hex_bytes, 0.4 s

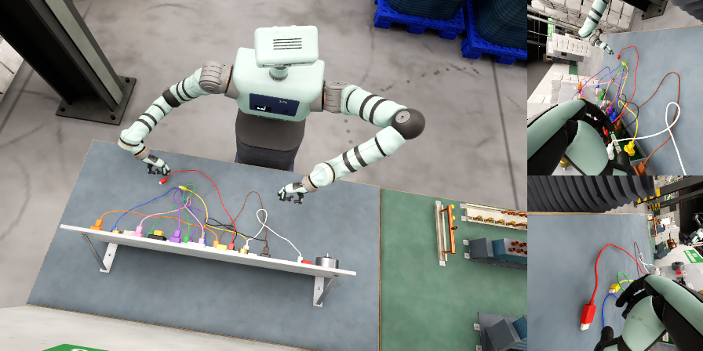R -390 1236 456, -7 87 -49, 99 0 -14, 19, tips 13 17 90, 14 61 91, 5 36 63. L 162 1068 295, -8 87 -49, 99 0 -15, 20, tips 14 -17 91, 14 -62 92, 5 -37 62. Base. Camera 1290, 6 93 35, 100 -6 0

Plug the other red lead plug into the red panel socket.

80481084189A7F0960D978068377FC8067CB7F98008007F4800800800800800800C16800800800800800800800800800800800800
